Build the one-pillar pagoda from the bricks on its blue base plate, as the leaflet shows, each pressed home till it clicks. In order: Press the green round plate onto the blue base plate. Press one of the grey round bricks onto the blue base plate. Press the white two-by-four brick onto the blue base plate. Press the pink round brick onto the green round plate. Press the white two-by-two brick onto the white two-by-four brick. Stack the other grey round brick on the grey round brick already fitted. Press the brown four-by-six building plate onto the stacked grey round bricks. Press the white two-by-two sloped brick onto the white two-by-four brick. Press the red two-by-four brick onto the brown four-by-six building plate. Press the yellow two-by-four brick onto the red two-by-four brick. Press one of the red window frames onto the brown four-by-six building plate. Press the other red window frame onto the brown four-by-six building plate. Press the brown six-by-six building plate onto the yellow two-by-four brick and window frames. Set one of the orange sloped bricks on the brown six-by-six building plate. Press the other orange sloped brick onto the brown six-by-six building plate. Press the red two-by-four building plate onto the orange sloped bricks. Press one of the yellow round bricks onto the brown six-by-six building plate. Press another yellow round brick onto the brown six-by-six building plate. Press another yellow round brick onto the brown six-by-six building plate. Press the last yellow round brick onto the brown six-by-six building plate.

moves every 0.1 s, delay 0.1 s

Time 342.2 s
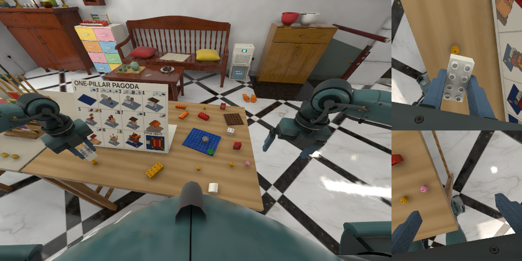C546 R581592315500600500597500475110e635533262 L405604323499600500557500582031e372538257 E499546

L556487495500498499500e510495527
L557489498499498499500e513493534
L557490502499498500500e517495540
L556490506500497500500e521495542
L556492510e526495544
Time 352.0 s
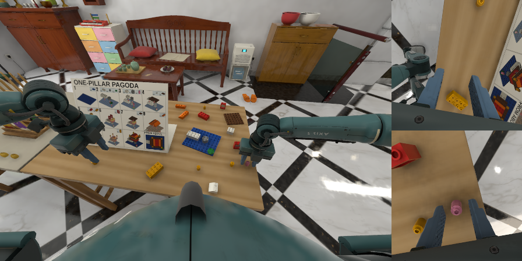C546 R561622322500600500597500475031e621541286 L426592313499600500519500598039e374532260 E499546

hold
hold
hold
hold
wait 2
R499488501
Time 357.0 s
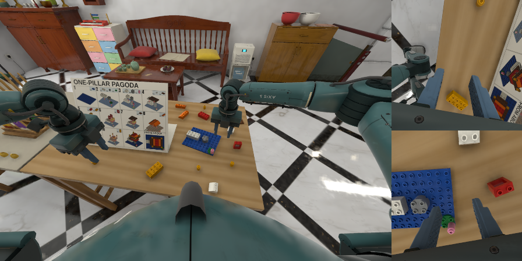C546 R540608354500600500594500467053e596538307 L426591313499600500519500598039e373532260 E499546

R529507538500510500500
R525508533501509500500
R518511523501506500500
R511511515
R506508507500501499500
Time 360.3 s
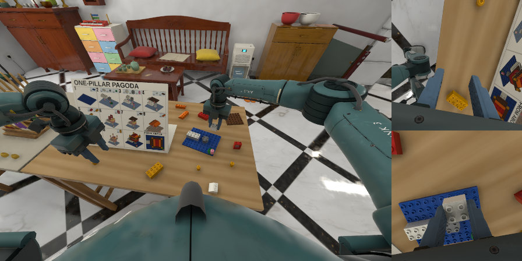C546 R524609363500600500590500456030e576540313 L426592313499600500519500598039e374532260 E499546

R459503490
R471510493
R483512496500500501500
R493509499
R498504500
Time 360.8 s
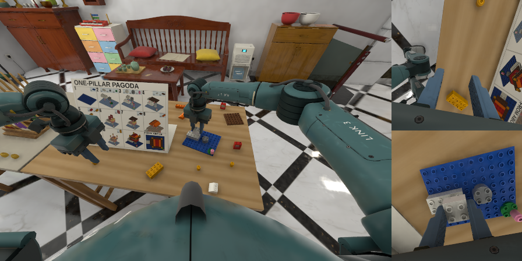C546 R508612360500600500590500456030e566542314 L426592313499600500519500598039e374532260 E499546

hold
hold
R500504499500500499500
R499507498
R500507499
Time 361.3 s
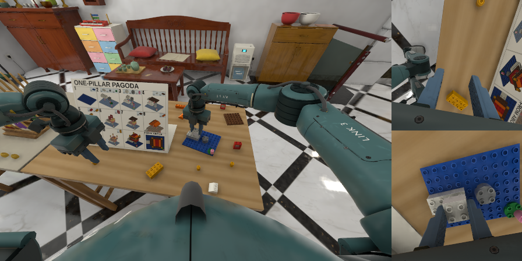C546 R508613360500600500590500455030e565543314 L426592313499600500519500598039e373532260 E499546

R501505501501500500500
R501504501
R501503500
R500505500
R500509500
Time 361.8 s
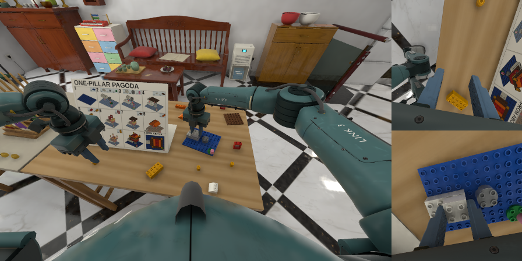C546 R508616360500600501590500456030e565544314 L426592313499600500519500598039e374532260 E499546

R500512500
R500514500
hold
hold
R500509500
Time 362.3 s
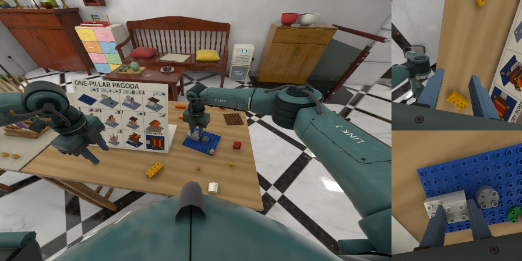C546 R508617360500600501590500456030e565545315 L426592313499600501519500598039e373532261 E499546

R500505500
R500502500
R500499500
hold
hold
hold
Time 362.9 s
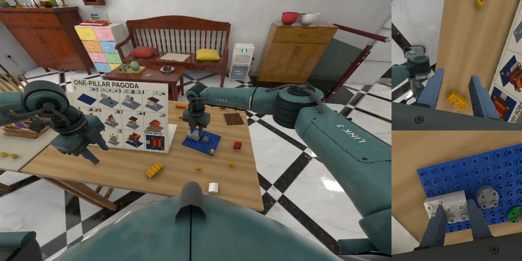C546 R508617360500600501590500456030e565545314 L426592313499600500519500598039e374532260 E499546

hold
R500501500
R500502499500500500510
R500502500500500500508
R500501500
hold
R500498500 L500500500500500500515
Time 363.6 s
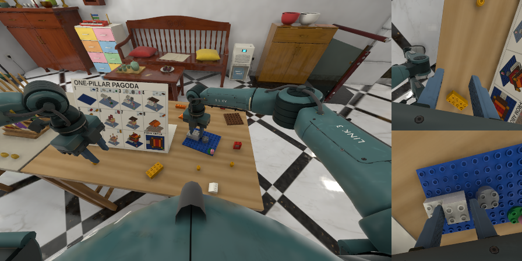C546 R508617360500600501590500456038e565545314 L426592313499600500519500598039e374532260 E499546

R500488500
R503478499e506484501
R514472492 L500500500500500499500
R527474484
R538479478
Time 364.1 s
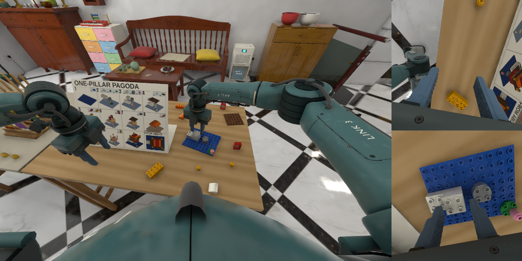C546 R510610358500600501590500456038e569540314 L426592313500600500519500598054e374532260 E499546

R543483475
R545487473
R546489473
R546490473499500499500
R546490473
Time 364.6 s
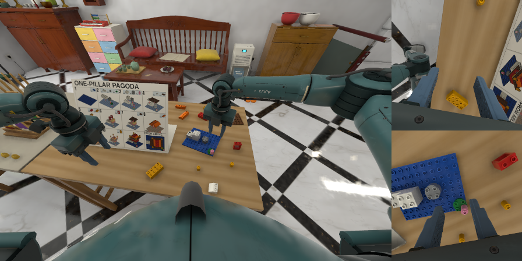C546 R531601345500600501590501456038e595534307 L426592313500600500519500598054e373532260 E499546

R546491473
R546492473499500500500
R546492473
R546492473
R546492473e534496458
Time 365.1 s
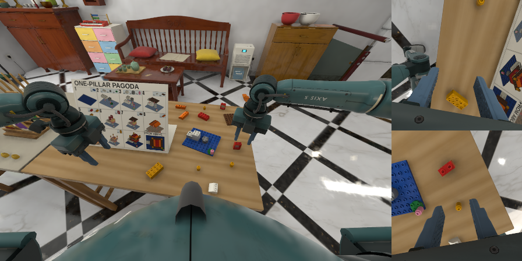C546 R554597331500600501590500456038e617532291 L426592313500600500519500598054e373532260 E499546

R544493474
R539494476
R535494480
R528496485
R520497489
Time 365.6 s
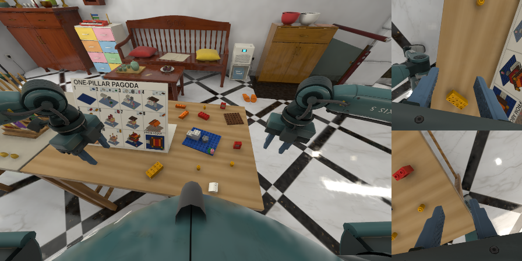C546 R576592318500600501590500456038e632531269 L426591313500600500519500598054e373532260 E499546

R510499494
hold
R500500500
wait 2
R500500500 B498497500
B496492500
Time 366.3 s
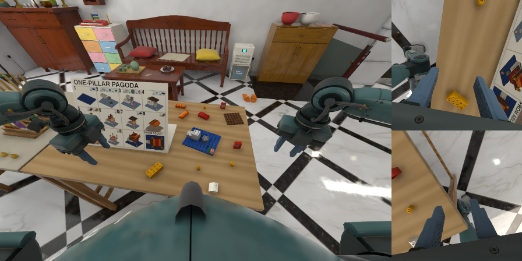C546 R581591315500600500590500456038e635532262 L426591313500600500519500598054e374532260 E499546

B493487501
B490482501
B487477501
B485472500
B484468500
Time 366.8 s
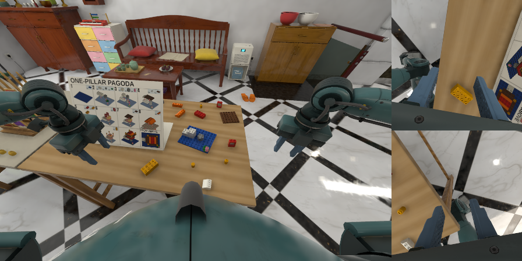C546 R581591314501600500590500455038e635532262 L426592313500600500519500598054e374532260 E499546

B482465501
B481463501
B480462501
L500500500 B480462501
B481462501
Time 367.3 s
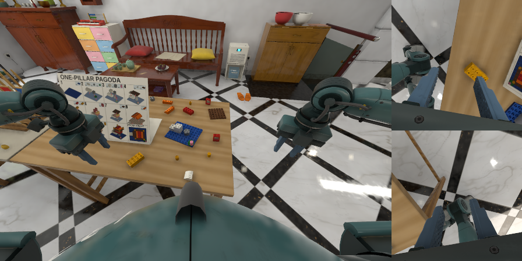C546 R581591315500600500590500456038e635532263 L426591313500600500519500598054e373532260 E499546

B481464501
B482466501
B483469501
B486472500
B488476500
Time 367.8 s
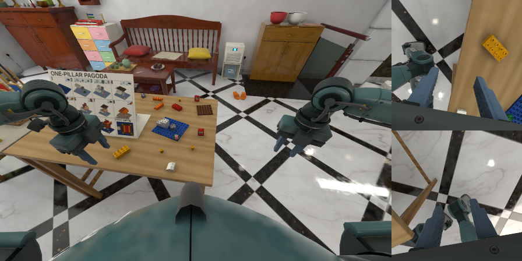C546 R581591315500600500590500456038e635532263 L426591313500600500519500598054e373532260 E499546

B490481500
B493486501
B496492500
B499496500
B501497498
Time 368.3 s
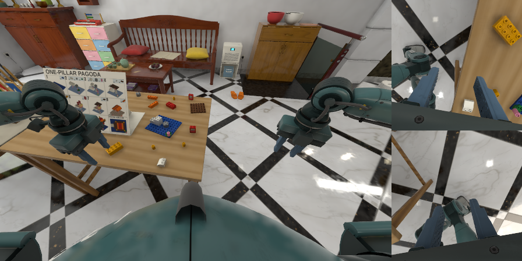C546 R581591315500600500590500456038e635532262 L426591313500600500519500598054e373532260 E499546

B503492496
B506486492
B508480489
B510476486
B511472484
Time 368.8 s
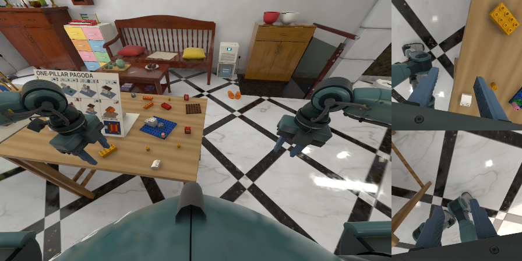C546 R581591315500600500590500455038e635532262 L426591313500600500519500598054e373532260 E499546

B512468482
B513465481
B514463479
B515462478
B515461478
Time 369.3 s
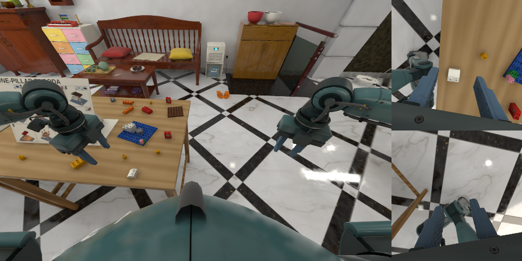C546 R581591315500600500590500455038e637532262 L426591313500600500519500598054e376532262 E499546

B515462479
B515463479
B514465480
B513467481
B511471483
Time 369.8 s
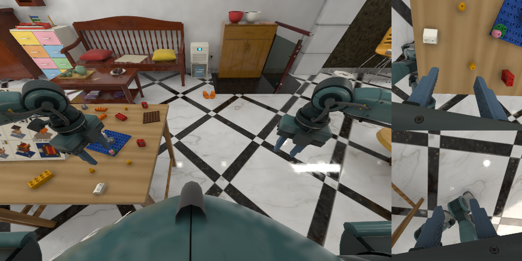C546 R581591314500600500590500456038e635532262 L426591313500600500519500598054e373532260 E499546

B510475485
B508479488
B507484491
B505489494
B502495497
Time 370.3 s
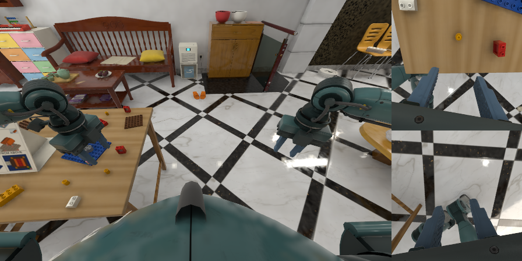C546 R581591315500600500590500456038e635532262 L426591313500600500519500598054e374532260 E499546

B502498500
B506498503
B513496505
B519494507
B525491509
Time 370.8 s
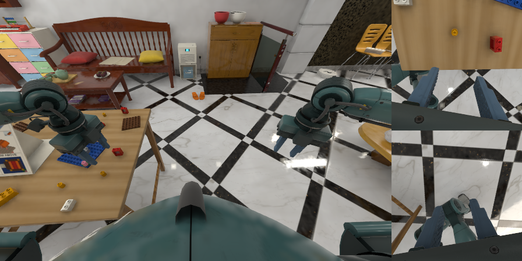C546 R581591315500600500590500455038e635532264 L426591313500600500519500598054e374532261 E499546

B531489511
B536488513
B542487515
B546485517
B551483519
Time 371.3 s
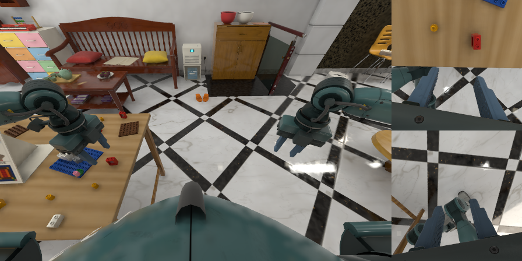C546 R581591315500600500590500456038e635532263 L426591313500600500519500598054e373532260 E499546

B555482520
B560481522
B563480523
B566479524
B568478525
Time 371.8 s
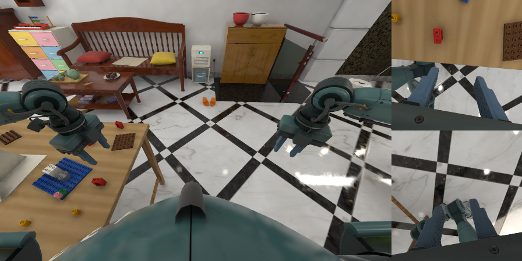C546 R581591315500600500590500456038e635532263 L426591313500600500519500598054e373532260 E499546

B570478526
B572478526
B573477526
B573477527
B573477527
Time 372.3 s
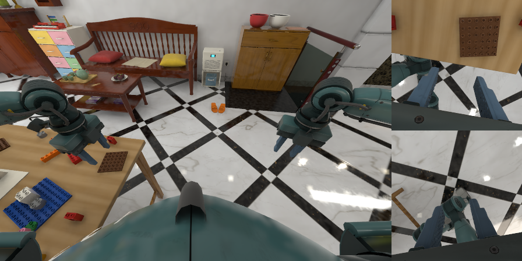C546 R581591314500600500590500456038e636532268 L426591313500600500519500598054e374532262 E499546

B572477527
B571477526
B570478526
B568479525
B565479524
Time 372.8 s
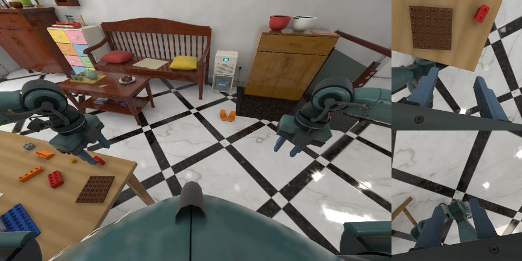C546 R581591315500600500590500456038e635532267 L426591313500600500519500598054e374532262 E499546

B562480522
B558481521
B554483520
B549484519
B545486516
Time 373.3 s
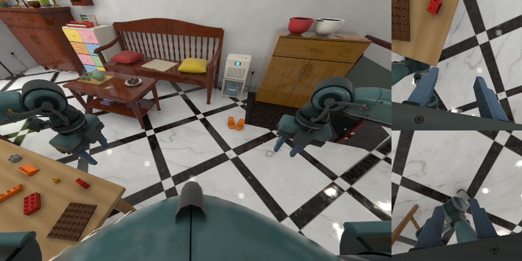C546 R581591314500600500590500456038e635532266 L426591313500600500519500598054e374532261 E499546

B540487514
B535489513
B529490511
B523492509
B516494506
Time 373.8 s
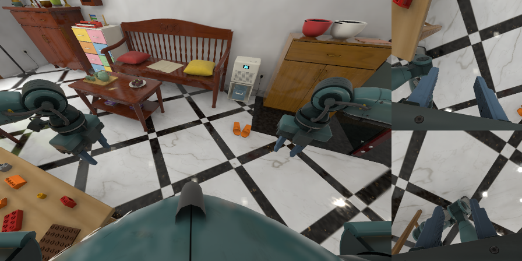C546 R581591314500600500590500456038e635532262 L426591313500600500519500598054e373532260 E499546

B510497504
B505498502
B503499503
B505498508
B509496515
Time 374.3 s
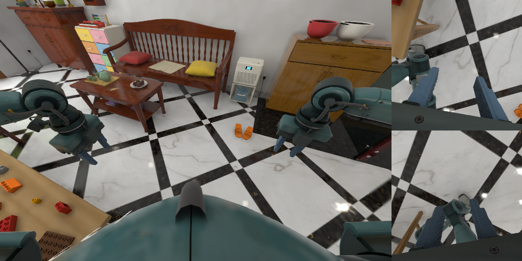C546 R581591315500600500590500456038e635532263 L426591313500600500519500598054e373532260 E499546

B514494522
B518493529
B522491535
B525490542
B529489547
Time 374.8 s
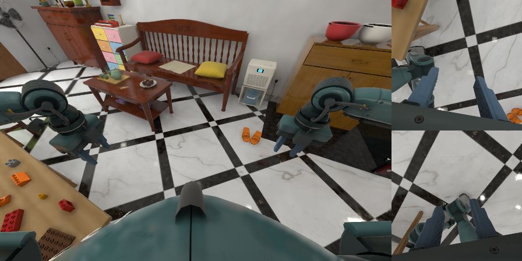C546 R581591315500600500590500456038e635532263 L426591313500600500519500598054e373532260 E499546

B533488553
B536486558
B539485564
B542485568
B545484573
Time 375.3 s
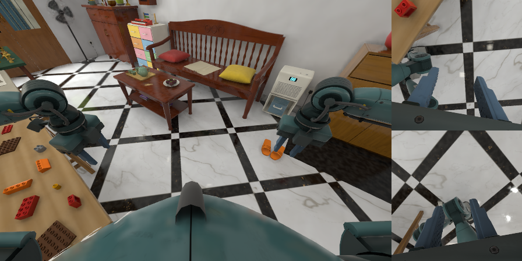C546 R581591315500600500590500455038e634532268 L426591313500600500519500598054e373532259 E499546

B547483576
B549483579
B550483582
B552482585
B553481587
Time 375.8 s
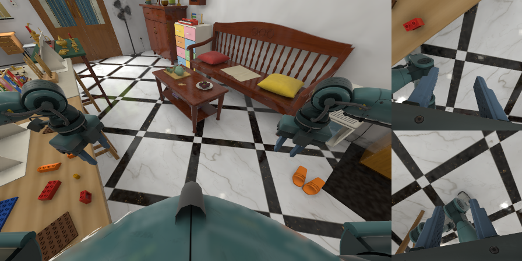C546 R581591315500600500590500455038e635532263 L426591313500600500519500598054e373532260 E499546

B555481588
B555481588
B555481588
B555481589
B554482588
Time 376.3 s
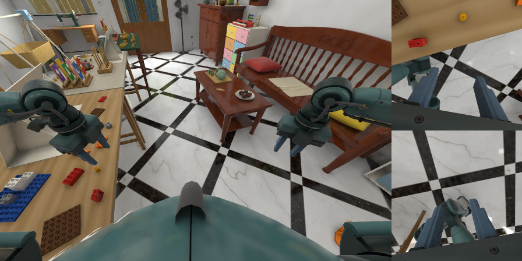C546 R581591315500600500590500456038e635532262 L426591313500600500519500598054e373532260 E499546

B553482586
B552482584
B551482583
B549482580
B547483576
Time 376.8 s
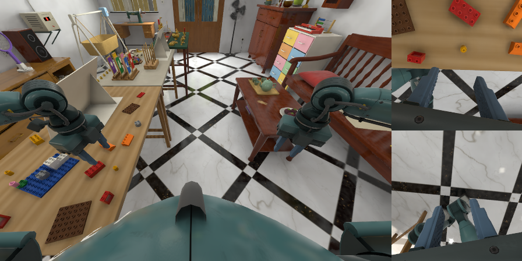C546 R581591315500600500590500456038e634532263 L426591313500600500519500598054e373532260 E499546

B545484572
B542485568
B539486564
B535487558
B532488553
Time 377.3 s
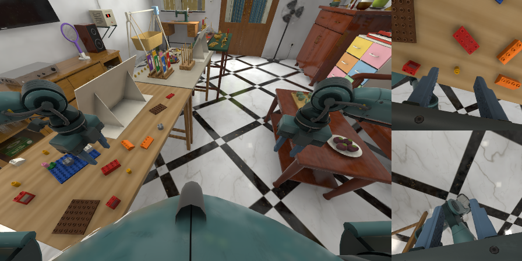C546 R581591314500600500590500456038e635532262 L426591313500600500519500598054e373532260 E499546

B529488547
B525490542
B521491535
B518493529
B514494522
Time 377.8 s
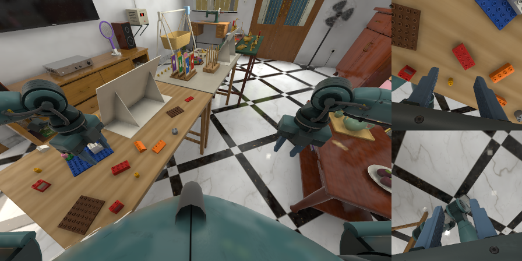C546 R581591314500600500590500456038e635532265 L426592313500600500519500598054e374532260 E499546

B509496516
B505498509
hold
hold
hold
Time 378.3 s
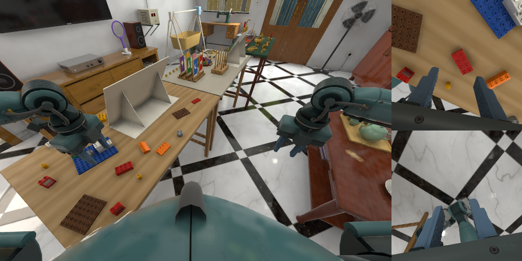C546 R581591315500600500590500456038e635532262 L426591313500600500519500598054e373532260 E499546

hold
hold
L509502508
L520505517
L531507526
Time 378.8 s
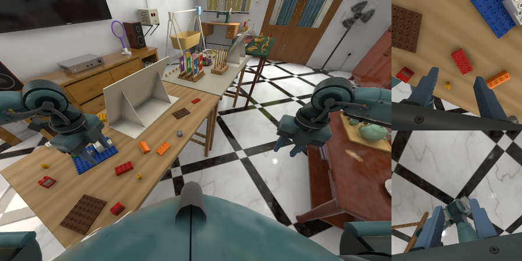C546 R581591315500600500590500456038e635532263 L427592314500600500519500598054e374532262 E499546

L536509531
L539510533
L540510534
L541510535e536498544
L541511535
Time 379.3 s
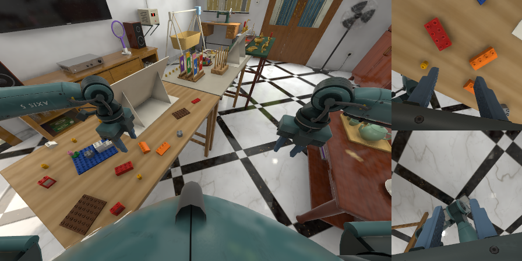C546 R581591315500600500590500456038e635532262 L448597331500600500519500598054e391530289 E499546

L541511536
L541512535
L541513535
L540513535
L540514535
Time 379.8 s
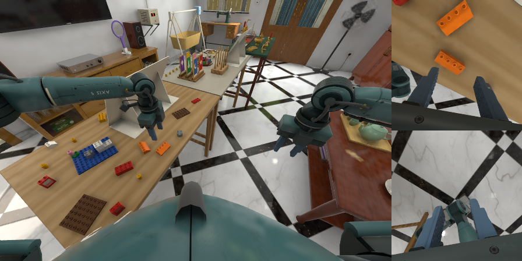C546 R581591315500600500590500456038e635532262 L467602347500600500519500598054e409533303 E499546

L538515533
L534515530
L528515525
L520515519
L512514513
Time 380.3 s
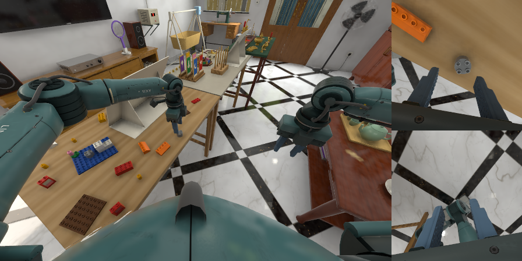C546 R581591315500600500590500456038e635532262 L487611364500600500519500598054e437541313 E499546

L505509506
hold
L500500500500500500500
hold
hold
